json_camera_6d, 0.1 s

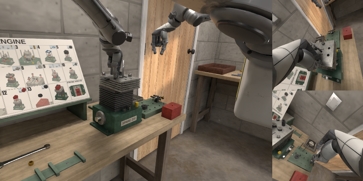R 113 -200 912, -6 95 29, -72 -25 65, 12, tips 15 30 134, 16 70 136, 7 47 81, -11 44 71. L -87 -65 763, -7 96 29, -13 28 -95, 0, tips 17 -42 132, 18 -61 134, 7 -47 70, -11 -45 61. Base. Camera 422, 6 -95 -29
{"right": {"position": [0.113, -0.200, 0.912], "rotation": [-0.688, 0.172, -0.705, -0.723, -0.247, 0.645], "gripper": 0.012, "thumb": [0.015, 0.030, 0.134], "index": [0.016, 0.070, 0.136], "middle": [0.007, 0.047, 0.081], "ring": [-0.011, 0.044, 0.071]}, "left": {"position": [-0.087, -0.065, 0.763], "rotation": [0.989, 0.100, -0.106, -0.130, 0.279, -0.952], "gripper": 0.000, "thumb": [0.017, -0.042, 0.132], "index": [0.018, -0.061, 0.134], "middle": [0.007, -0.047, 0.070], "ring": [-0.011, -0.045, 0.061]}, "base": [0.000, 0.000, 0.000]}

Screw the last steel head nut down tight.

{"right": {"position": [0.113, -0.200, 0.912], "rotation": [-0.688, 0.173, -0.705, -0.723, -0.246, 0.645], "gripper": 0.012, "thumb": [0.015, 0.030, 0.135], "index": [0.016, 0.070, 0.136], "middle": [0.007, 0.047, 0.081], "ring": [-0.011, 0.043, 0.071]}, "left": {"position": [-0.087, -0.065, 0.764], "rotation": [0.998, 0.062, 0.019, 0.000, 0.287, -0.958], "gripper": 0.000, "thumb": [0.017, -0.040, 0.133], "index": [0.017, -0.062, 0.134], "middle": [0.007, -0.047, 0.071], "ring": [-0.011, -0.045, 0.063]}, "base": [0.000, 0.000, 0.000]}
